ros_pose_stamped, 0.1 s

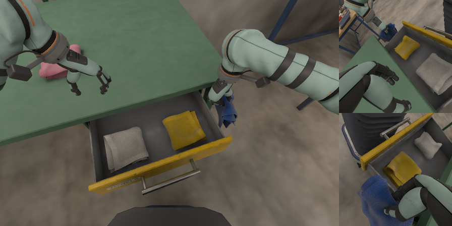R 506 -177 809, 17 -48 -86, -29 81 -51, 5, tips 14 23 105, 19 40 105, 4 41 105. L 467 206 917, -9 24 -97, -34 91 26, 46, tips 13 -10 104, 17 -68 105, 3 -69 105. Base. Head 0 45. Camera 197 0 1254, 52 0 -86, 0 -100 0
right_pose: {position: {x: 0.5058, y: -0.1768, z: 0.8092}, orientation: {x: -0.164, y: 0.950, z: -0.263, w: 0.043}}
right_gripper: {position: 0.0047}
right_thumb: {thumb_x: 0.0141, thumb_y: 0.0234, thumb_z: 0.1047}
right_index: {index_x: 0.0185, index_y: 0.0403, index_z: 0.1049}
right_middle: {middle_x: 0.0040, middle_y: 0.0411, middle_z: 0.1052}
left_pose: {position: {x: 0.4675, y: 0.2057, z: 0.9166}, orientation: {x: 0.176, y: -0.976, z: -0.129, w: 0.024}}
left_gripper: {position: 0.0457}
left_thumb: {thumb_x: 0.0126, thumb_y: -0.0103, thumb_z: 0.1045}
left_index: {index_x: 0.0175, index_y: -0.0684, index_z: 0.1052}
left_middle: {middle_x: 0.0032, middle_y: -0.0687, middle_z: 0.1050}
base: {forward: 0.0000, left: 0.0000, turn_left: 0.000}
head: {pan: 0.000, tilt: 0.784}

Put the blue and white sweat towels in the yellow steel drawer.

right_pose: {position: {x: 0.4998, y: -0.1598, z: 0.8038}, orientation: {x: -0.163, y: 0.947, z: -0.272, w: 0.046}}
right_gripper: {position: 0.0000}
right_thumb: {thumb_x: 0.0158, thumb_y: 0.0549, thumb_z: 0.0904}
right_index: {index_x: 0.0144, index_y: 0.0201, index_z: 0.0931}
right_middle: {middle_x: 0.0042, middle_y: 0.0309, middle_z: 0.0993}
left_pose: {position: {x: 0.4865, y: 0.2239, z: 0.9190}, orientation: {x: 0.176, y: -0.975, z: -0.130, w: 0.022}}
left_gripper: {position: 0.0461}
left_thumb: {thumb_x: 0.0126, thumb_y: -0.0104, thumb_z: 0.1045}
left_index: {index_x: 0.0174, index_y: -0.0686, index_z: 0.1052}
left_middle: {middle_x: 0.0033, middle_y: -0.0689, middle_z: 0.1050}
base: {forward: 0.0001, left: 0.0000, turn_left: 0.000}
head: {pan: 0.000, tilt: 0.787}
